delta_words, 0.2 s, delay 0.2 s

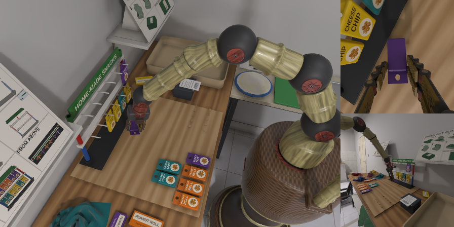R -152 957 729, -22 96 19, 96 17 23, 45. Base. Camera 1832, 2 76 65, 100 -2 0

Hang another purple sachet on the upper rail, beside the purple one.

R right 3 up 13 away 4 tipnear 7 cw 7 tipleft 8 close 2
